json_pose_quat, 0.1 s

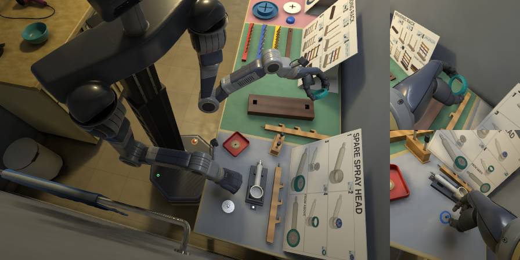R 409 -7 53, 0 0 -100, 85 52 0, 9, tips 15 30 124, 16 64 125, 6 43 74, -10 40 66, -21 39 60. L 437 448 232, 76 -6 -64, -8 -100 0, 52, tips 15 -13 124, 24 -79 126, 7 -80 125, -10 -43 56, -22 -42 51. Base. Camera 531 -224 1009, -37 26 -89, 69 72 -8
{"right": {"position": [0.409, -0.007, 0.053], "rotation": [0.002, -0.489, -0.873, 0.001], "gripper": 0.009, "thumb": [0.015, 0.030, 0.124], "index": [0.016, 0.064, 0.125], "middle": [0.006, 0.043, 0.074], "ring": [-0.010, 0.040, 0.066], "little": [-0.021, 0.039, 0.060]}, "left": {"position": [0.437, 0.448, 0.232], "rotation": [0.017, 0.906, -0.037, 0.421], "gripper": 0.052, "thumb": [0.015, -0.013, 0.124], "index": [0.024, -0.079, 0.126], "middle": [0.007, -0.080, 0.125], "ring": [-0.010, -0.043, 0.056], "little": [-0.022, -0.042, 0.051]}, "base": [0.000, 0.000, 0.000]}

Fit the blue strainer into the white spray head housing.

{"right": {"position": [0.408, -0.006, 0.037], "rotation": [0.002, -0.488, -0.873, 0.002], "thumb": [0.015, 0.029, 0.124], "ring": [-0.010, 0.041, 0.066]}, "left": {"gripper": 0.037, "thumb": [0.016, -0.031, 0.122], "index": [0.022, -0.069, 0.124], "middle": [0.007, -0.071, 0.123], "ring": [-0.011, -0.042, 0.056], "little": [-0.021, -0.041, 0.051]}}
